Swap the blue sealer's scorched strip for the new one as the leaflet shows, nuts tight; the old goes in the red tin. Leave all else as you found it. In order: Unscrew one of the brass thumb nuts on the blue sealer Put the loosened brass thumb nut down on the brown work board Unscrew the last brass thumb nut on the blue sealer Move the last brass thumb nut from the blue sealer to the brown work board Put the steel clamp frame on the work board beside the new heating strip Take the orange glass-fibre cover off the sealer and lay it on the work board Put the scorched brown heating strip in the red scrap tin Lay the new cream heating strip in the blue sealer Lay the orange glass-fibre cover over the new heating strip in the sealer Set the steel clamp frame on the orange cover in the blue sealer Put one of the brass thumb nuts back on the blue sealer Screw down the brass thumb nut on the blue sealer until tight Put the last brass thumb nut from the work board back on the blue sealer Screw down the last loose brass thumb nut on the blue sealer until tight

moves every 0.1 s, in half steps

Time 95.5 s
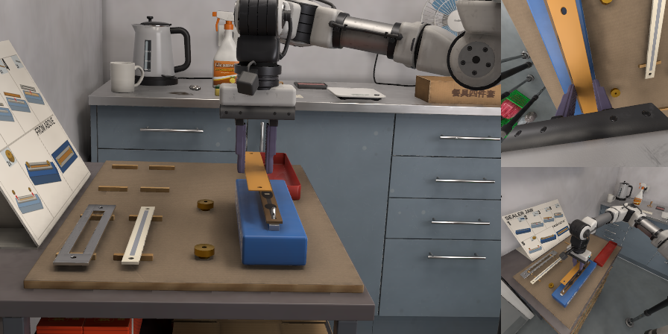C513 R503562508500600500400500495031e524508595

R439500591
R437500593
R437500593
R437502593
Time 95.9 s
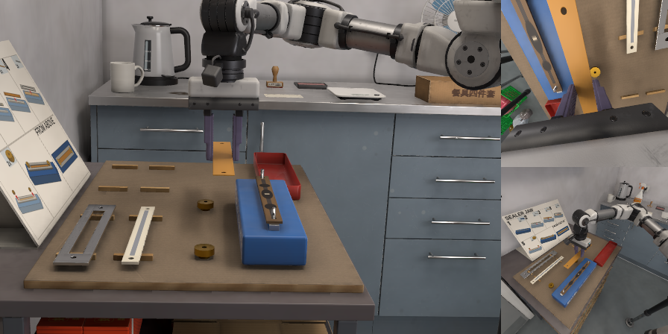C513 R491562525501600500400501495031e530509607

R437502593
R439500593
R439500593
R439500593
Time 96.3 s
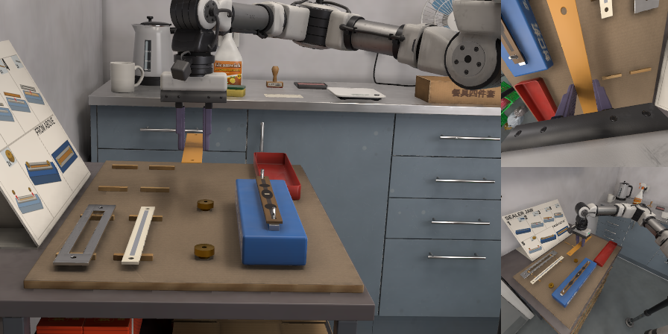C513 R477562546501600500400501495031e535510613

R437500593
R438504591
R444520584
R452540574
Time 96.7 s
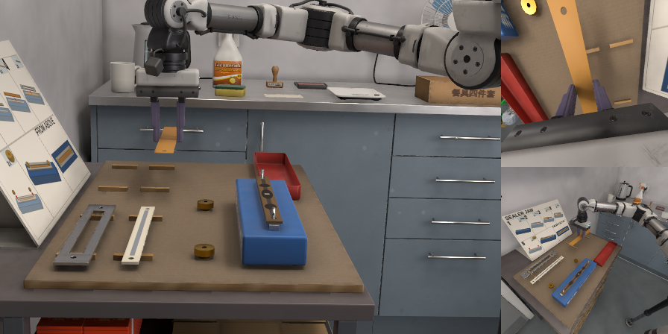C513 R464563565501600500400501495031e537512616

R469566549
R485582520
R497574503
R501550498
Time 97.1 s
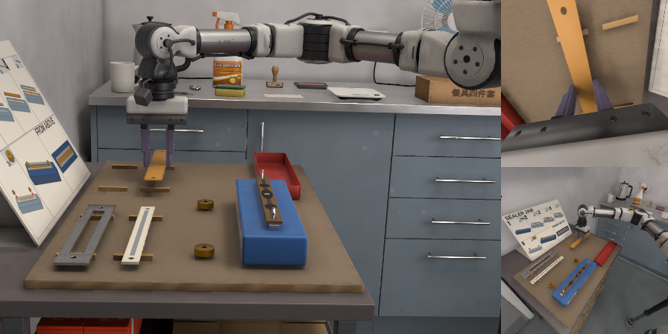C513 R459577572501600500400501495031e537519616

R503530499
R500520500
R500512500
R500506500500500500514
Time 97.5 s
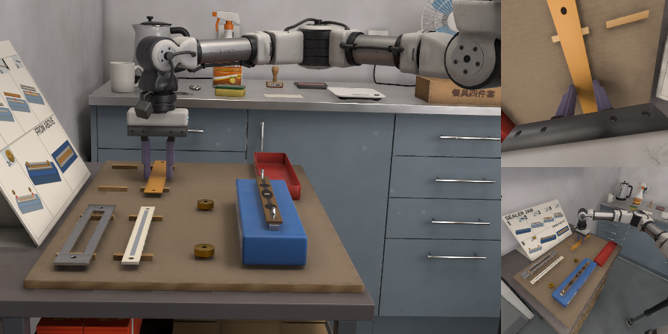C513 R459582572500600500400500495031e537521616

R500506500500500500513
hold
hold
hold
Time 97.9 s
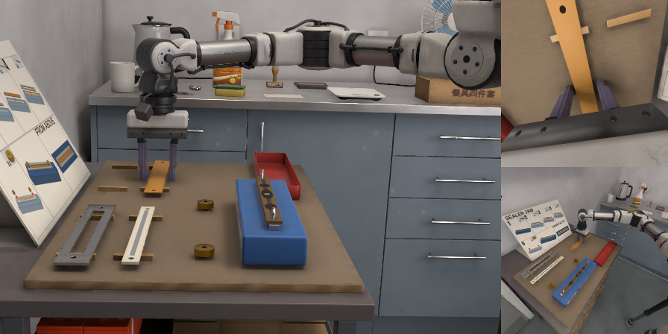C513 R459583572500600500400500495044e537521616

hold
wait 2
R500488500
R501472498500500500503e502494501
R501448498
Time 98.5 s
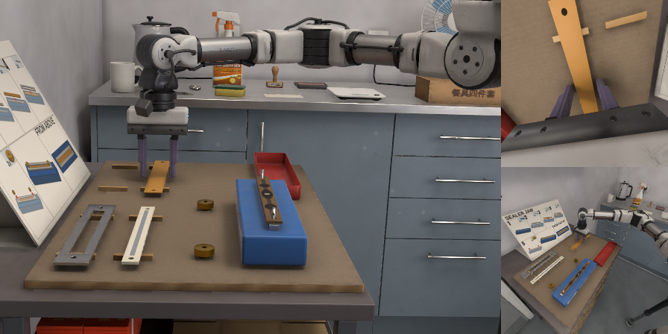C513 R460580571500600500400500495044e537520616

R501428496
R510412484
R520412465500500500497
R534434442
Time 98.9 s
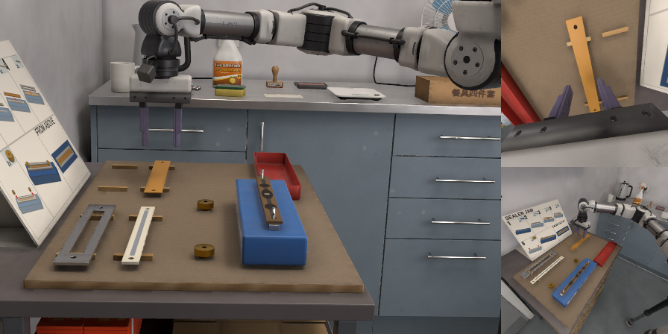C513 R462564568500600500400500495047e537512616

R545460424501500498493
R553478412
R554486410
R556490409
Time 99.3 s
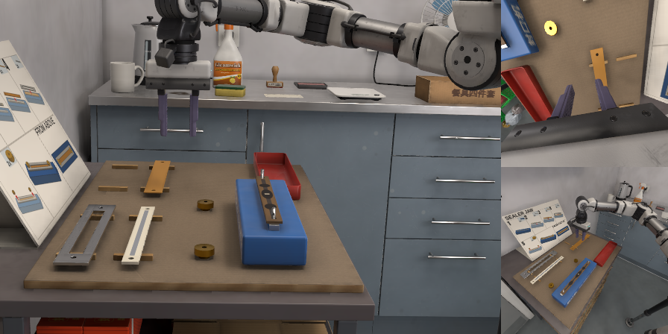C513 R472558551500600501400500495040e535508613

R555492411
R554490409
R554490409498500499503
R554490409
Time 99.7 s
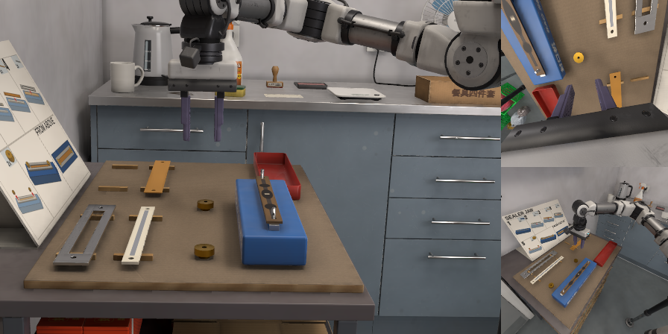C513 R484556532500600500400500495040e531506607

R555490411
R555490411500500500500
R555490411500500500494
R554490409e469494441
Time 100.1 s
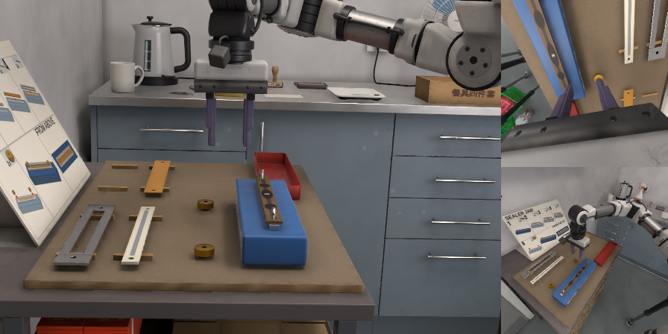C513 R495554513500600500400500496043e526503597

R554492410500500500493
R552492416
R547492425
R534494444
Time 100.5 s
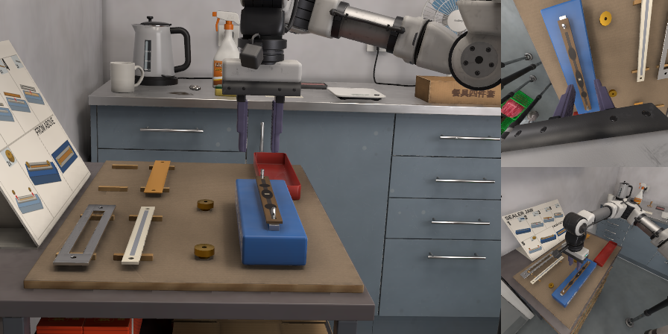C513 R506552496500600501400500496036e521501584

R520496465
R510498484
hold
hold
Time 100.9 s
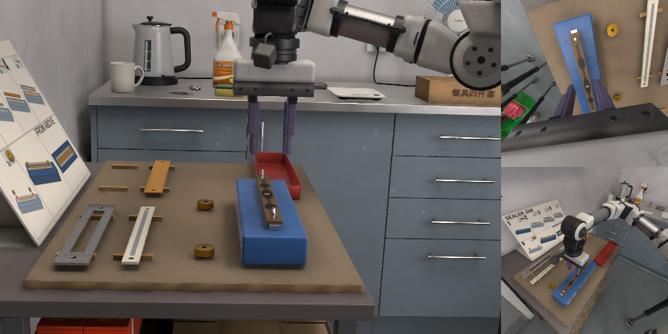C513 R509552491500600500400500496036e520500580

R500500500
R500502500
R501516509
R499536521
R500554532
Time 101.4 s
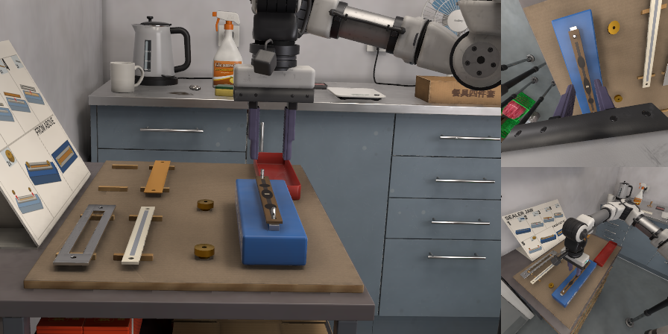C513 R509555493500600500400500496036e520502582

R501562534
R500556525
R499546515
R500538506
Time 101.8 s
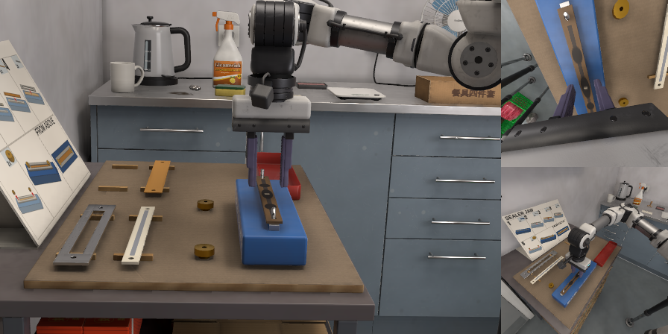C513 R509567499500600500400500496036e521507587

R501530503
R502516501
hold
hold
R500500500500500500482
